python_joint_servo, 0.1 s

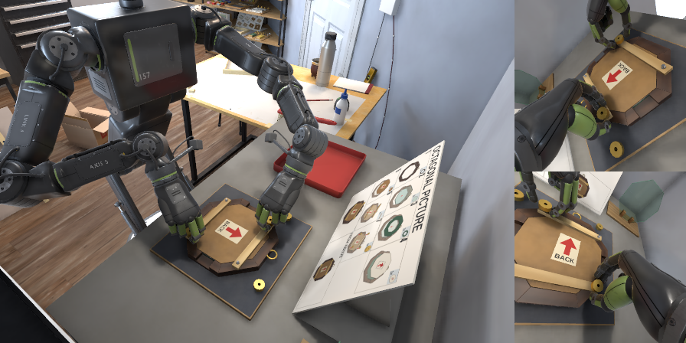R joints 34 45 -48 122 23 -89 62, 458 -201 52, 0 0 -100, 99 -15 0, 28, tips 15 25 124, 24 68 125, 6 68 125, -10 40 66, -21 39 60. L joints 74 6 -82 43 107 -62 -62, 577 -38 51, 0 0 -100, -1 100 0, 28, tips 15 -25 124, 24 -69 126, 6 -69 126, -10 -40 66, -22 -39 60. Torso joints 462. Base. Camera 876 -457 632, -50 59 -64, 75 67 4
right.servo_j([0.591, 0.779, -0.830, 2.126, 0.397, -1.550, 1.087])
right.gripper.move(0.028)
right.move_thumb(0.015, 0.025, 0.124)
right.move_index(0.024, 0.068, 0.125)
right.move_middle(0.006, 0.068, 0.125)
right.move_ring(-0.010, 0.040, 0.066)
right.move_little(-0.021, 0.039, 0.060)
left.servo_j([1.300, 0.098, -1.430, 0.759, 1.865, -1.085, -1.074])
left.gripper.move(0.028)
left.move_thumb(0.015, -0.025, 0.124)
left.move_index(0.024, -0.069, 0.126)
left.move_middle(0.006, -0.069, 0.126)
left.move_ring(-0.010, -0.040, 0.066)
left.move_little(-0.022, -0.039, 0.060)
torso.move(0.462)
base.move(0.000, 0.000, 0.000)

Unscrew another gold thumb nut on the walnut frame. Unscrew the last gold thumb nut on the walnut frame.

right.gripper.move(0.023)
right.move_thumb(0.015, 0.029, 0.124)
right.move_index(0.024, 0.065, 0.125)
right.move_middle(0.006, 0.065, 0.125)
right.move_ring(-0.010, 0.041, 0.066)
left.servo_j([1.300, 0.098, -1.431, 0.761, 1.864, -1.084, -1.072])
left.gripper.move(0.022)
left.move_thumb(0.015, -0.029, 0.124)
left.move_index(0.024, -0.064, 0.126)
left.move_middle(0.006, -0.064, 0.126)
left.move_ring(-0.010, -0.040, 0.065)
left.move_little(-0.021, -0.039, 0.059)
